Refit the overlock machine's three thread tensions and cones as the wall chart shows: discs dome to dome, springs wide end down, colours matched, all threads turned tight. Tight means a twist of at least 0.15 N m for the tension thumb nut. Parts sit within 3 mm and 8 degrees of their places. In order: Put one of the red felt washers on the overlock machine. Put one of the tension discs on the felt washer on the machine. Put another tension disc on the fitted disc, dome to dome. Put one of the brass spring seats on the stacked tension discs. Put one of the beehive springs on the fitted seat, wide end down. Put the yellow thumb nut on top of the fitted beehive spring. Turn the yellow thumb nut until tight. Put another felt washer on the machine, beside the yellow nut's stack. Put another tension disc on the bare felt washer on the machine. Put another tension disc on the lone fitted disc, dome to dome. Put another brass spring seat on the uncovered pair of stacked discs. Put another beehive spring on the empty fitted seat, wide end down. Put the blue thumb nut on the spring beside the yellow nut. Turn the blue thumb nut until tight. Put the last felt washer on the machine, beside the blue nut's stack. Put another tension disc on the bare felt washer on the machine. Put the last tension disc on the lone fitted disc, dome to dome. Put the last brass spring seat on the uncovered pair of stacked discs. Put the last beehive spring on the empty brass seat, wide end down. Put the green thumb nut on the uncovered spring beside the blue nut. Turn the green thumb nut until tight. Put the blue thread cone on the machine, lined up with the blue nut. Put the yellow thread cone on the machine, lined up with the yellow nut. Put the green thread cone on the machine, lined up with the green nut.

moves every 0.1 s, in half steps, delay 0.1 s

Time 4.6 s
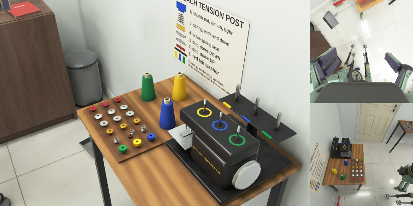C536 R379581480500600500513500401120e349564553

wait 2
B501498501
B502495502
B503492503
B504489503
B505487504
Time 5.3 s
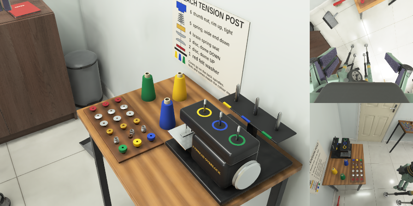C536 R380581478500600500514500401120e349564551

B506485505
B507483506
B509480506
B510478507
B510476508
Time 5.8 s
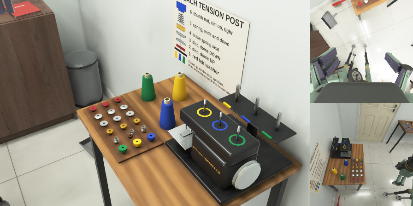C536 R385581472500600500516500401120e353564545

B510474509
B511472509
B513470510
B514468511
B514466512
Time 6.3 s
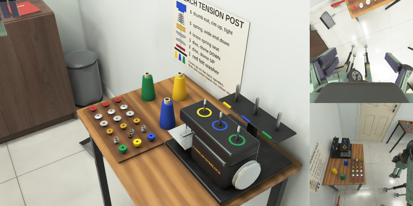C536 R393581463500600500519500402120e358564535

B515465512
B516462512
B516461512
B516460513
B517459514
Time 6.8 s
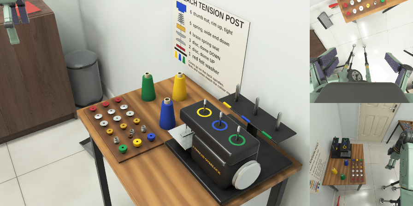C536 R404581452500600500523500403120e367564522

B518459514
B519457514
B519455515
B518455515
B519454515
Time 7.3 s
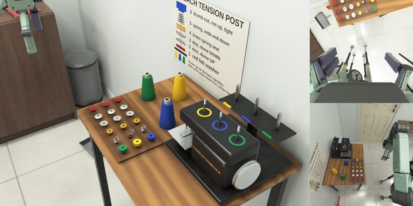C536 R419581437500600500529500404120e377564506

B519455515
B520454516
B520454515
B520453515
B520453516
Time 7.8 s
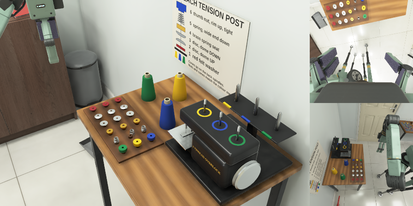C536 R435581424500600500534500406120e389564491

B519454516
B519454516
B519454515
B519455514
B519456515
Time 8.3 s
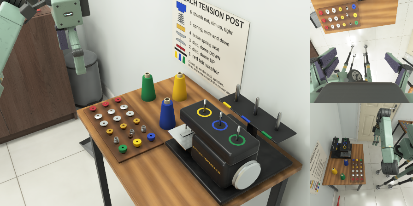C536 R450581413500600500539500408120e402564475

B518458514
B518458514
B517459514
B517461513
B516462512
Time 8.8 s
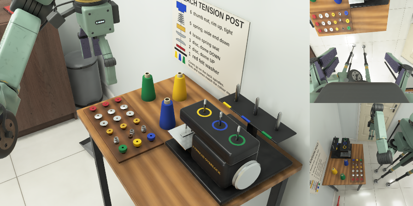C536 R468581401500600500544500410120e415564462

B515464512
B514465512
B514467511
B513469510
B512471510
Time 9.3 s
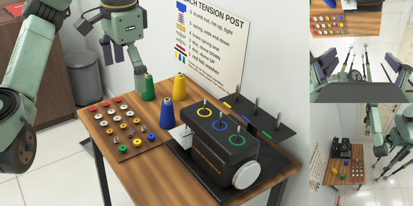C536 R482581393500600500548500412120e426564451

B512472510
B511474509
B510476507
B509479507
B508481506
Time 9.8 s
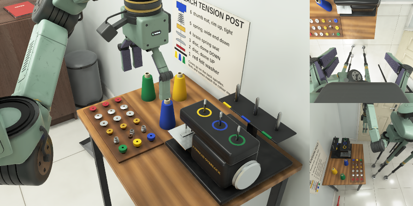C536 R492581387500600500551500414120e435564443

B507483506
B505486505
B504488504
B504491503
B503493502
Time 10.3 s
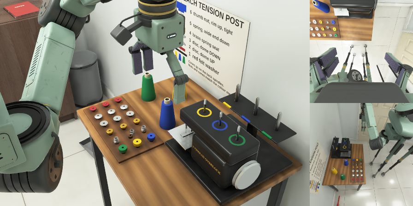C536 R498581385500600500553500415120e441564439

B502495501
hold
hold
hold
hold
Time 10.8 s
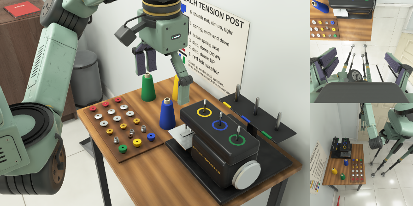C536 R499581384500600500553500415120e442564438

hold
R496506511500496500460
R490516524500494500460
R485526541500492500460e462522515
R478534556500492500460e444528518
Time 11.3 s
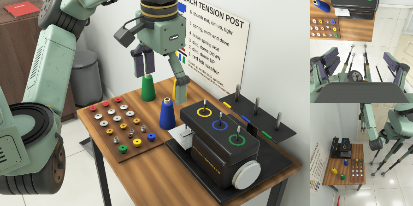C536 R498583387500600500555500417111e440566439

R472542573500492500460e431540520
R470550581500492500460e415536511
R468554586500492500460e393518493
R466554586502492501460e388498477
R466554588502492501465e402506477
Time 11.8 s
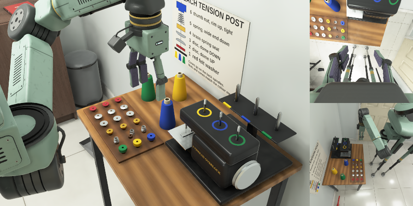C536 R490596408500600499562499421066e419574442

R466554588502492501500e416514480
R467556590500492500500e426518481
R468556588501492498500e438526484
R466556588503492499500e444516478
R466556586502492501500e454516481
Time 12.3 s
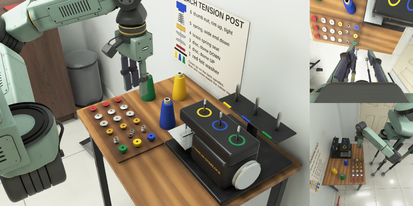C536 R482610429500600499567499425035e397578437

R468556588502490501500e465528491
R470556587503490499500e473540500
R468556588503492499500e479542502
R468556586502492501500e481518494
R468558586502492501500e484504491
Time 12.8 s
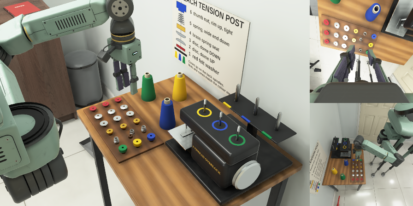C536 R473625453500600499572499431035e388587435

R468558586502492501500e489510496
R471558585503492499500e496526505
R470562587503492499500e499532508
R471562583502492501500
R471562583502490501500
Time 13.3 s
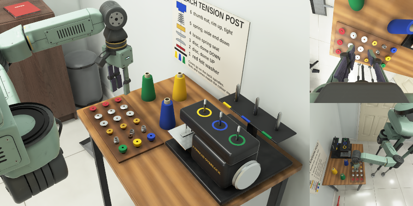C536 R464643478500600499578499437035e385592434

R474560576502492501500
R476558568502492501500
R483552553503492499500
R490542537503492499500
R495532522502490501500
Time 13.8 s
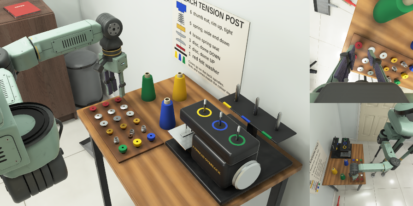C536 R457659495500600499582499443035e387600438

R501520509502492501500
R501510503
hold
hold
hold
R503514499
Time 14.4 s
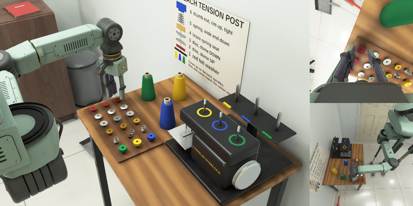C536 R456662497500600500584500446035e388603438

R503526499
R501522498
R500510500500498500481
R500502500500500500500
hold
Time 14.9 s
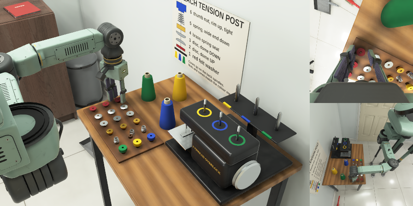C536 R457666497500600500585500447035e388605438

R500500500
hold
hold
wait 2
R500492500
R500484500
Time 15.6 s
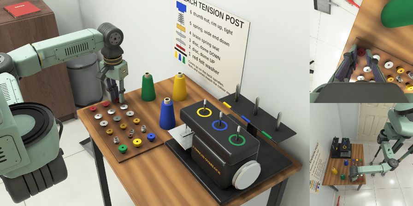C536 R457666497500600500584500446023e388605438

R503468497500504500500
R509456490500508500500
R526448477500510500500
R543446463500510500500
R556442451500512500500
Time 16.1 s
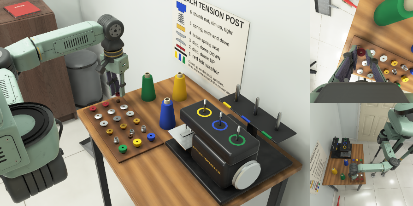C536 R458659496500600500582500443023e388600438

R562444444498510499500
R565446441498510499500
R569448440498510499500
R569452440500510500500
R569454440500510500500
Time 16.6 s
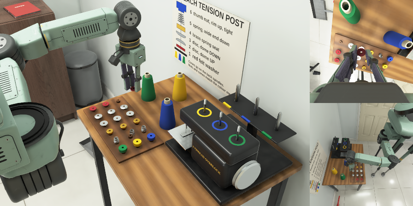C536 R476642480500600500576500435023e395592440

R570454438498512499500
R571454436498512499500
R571456436498510499500
R573458437500510500500
R573460437500510500500
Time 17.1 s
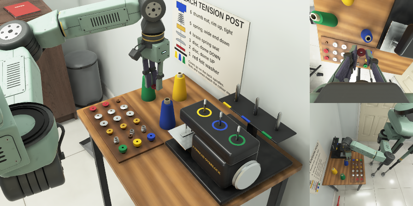C536 R495630463500600500569500428023e408584443

R573460435500510500500
R573462437498510499500
R573464435498510499500
R570472438500510500500
R567478442500512500500
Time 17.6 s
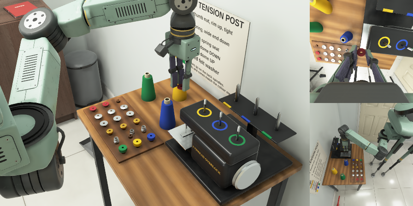C536 R514619446500600500562500421023e426577445

R556488451501510498500e554484494
R544498460499510497500e542490494
R526508477499510497500
R512512489500510500500
R503510497500506500500
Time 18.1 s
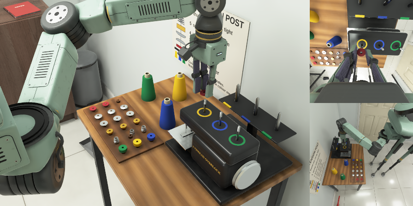C536 R528617434500600500554500416023e440574443

hold
hold
hold
R499506502
R499514502
R499526502
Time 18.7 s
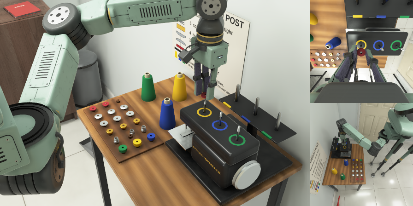C536 R528619434500600500552500414023e440575444

R500536500
R500544500
R500548500
R500540500
R500526500
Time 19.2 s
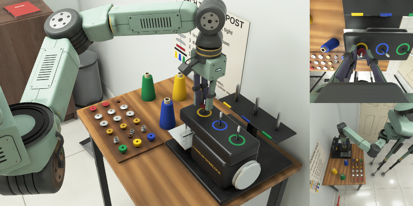C536 R528627434500600500552500414023e439580446

R500514500
R500506500500500500513
R500502500
hold
hold
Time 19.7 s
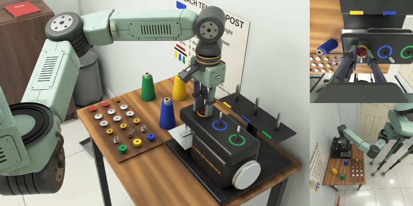C536 R528633434500600500552500414026e439582446

hold
hold
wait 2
R500488500500498500500
R499472502500494500500
R497450503500494500500
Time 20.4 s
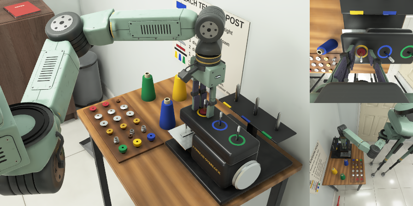C536 R528632434500600500552500415036e439581446

R492434506500494500500
R477422518500494500500
R461426531500494500500
R441448548500492500500
R427478558500492500500
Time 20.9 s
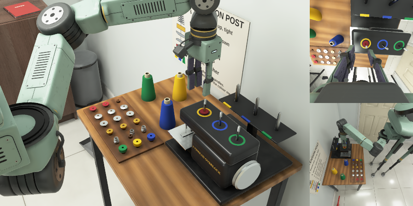C536 R525616437500600500557500418036e435574444

R420506565499494502500e427508498
R421526563499494502500
R426538560500494500500
R429546557500494500500
R429552557501494503500
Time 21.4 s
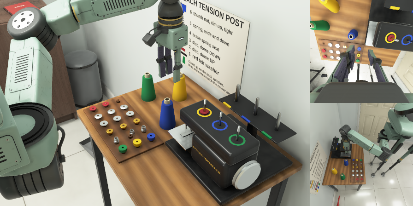C536 R503616454501600500562499422036e416578443

R430556553501494503500
R435558553500494500500
R435562553500494500500
R435566551500494500500
R438566549502492501500
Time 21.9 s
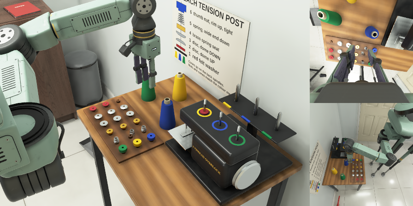C536 R487630468501600500566499425036e400589442

R440570550502492501500
R444570545500494500500
R447572542500494500500
R452570539502494501500
R463560530502494501500
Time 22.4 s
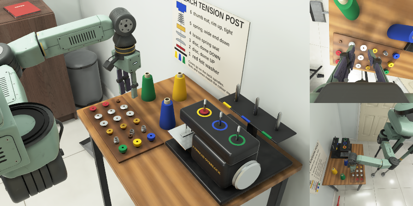C536 R469650482500600499571499430036e390599439

R475548519500494500500
R486534510500494500500
R494522504502494501500
R500510500502496501500
hold
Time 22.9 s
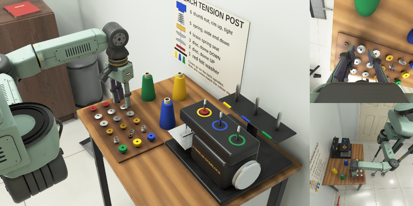C536 R463662486500600500575500434036e387605438

hold
hold
R500516500
R500528500
R500524500
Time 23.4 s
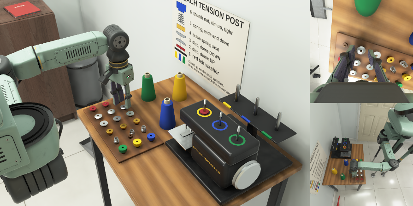C536 R463664486500600500575500434036e387606438

R500510500500500500483
hold
hold
hold
hold
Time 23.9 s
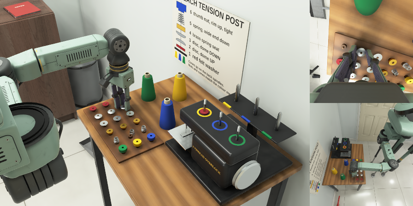C536 R463667486500600500575500434026e387608438

hold
R500500500500500500493
R500500500500500500504
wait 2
R500492500
R500484500
R503468499500504500500
R509456492500506500500
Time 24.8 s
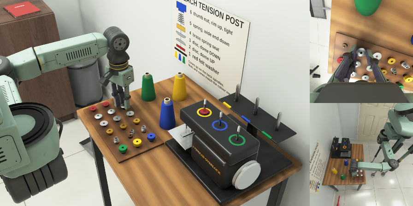C536 R463665486500600500575500434025e387607438

R526446479500508500500
R543442465500508500500
R556438455499508502500
R565440449497508501500
R568444446498508499500
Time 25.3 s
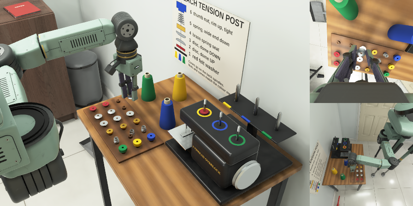C536 R473649478500600501570501429025e391599439

R570446445498506499500
R570446445500506500500
R571448441500508500500
R573450442498508499500
R573452442498508499500
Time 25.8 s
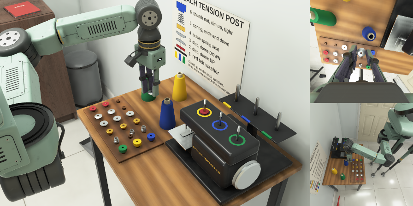C536 R492635463500600500565501424025e403590443

R573454443500508500500e561464507
R573456442501508498500
R574458440501508498500
R574462438498508499500
R574466440498508499500
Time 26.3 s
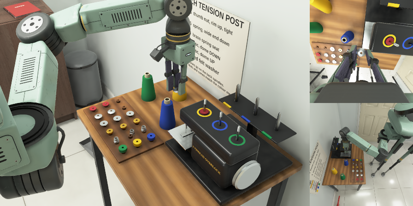C536 R512623447500600500559500420025e421581445

R570474445500508500500
R559484454500508500500
R545496464501506498500
R526508479501506498500
R511514491500508500500
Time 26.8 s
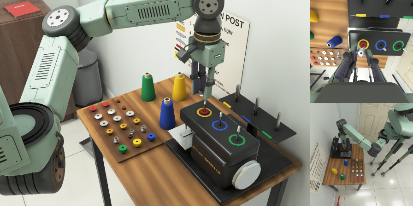C536 R527619435500600500554500416025e439577445

R503510497
hold
hold
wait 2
R500506500
R500514500
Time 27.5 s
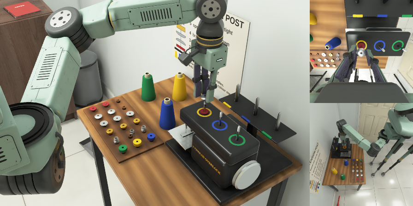C536 R528620434500600500551500414025e440578445

R499522502
R499528502
R502536501
R501540498e494512504
R500534500501500498500
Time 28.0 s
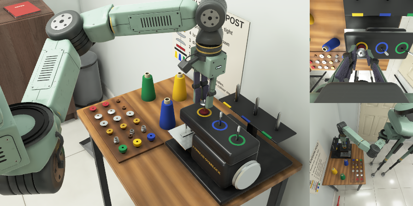C536 R528627434500600500551500414025e440581446

R499522502
R500512500
R500506500500500500510
hold
R500502500
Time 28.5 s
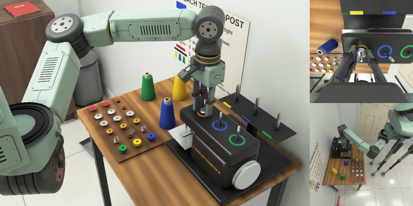C536 R528632434500600500551500414026e439583447

hold
hold
hold
R500486500500498500500
R500470500500496500500
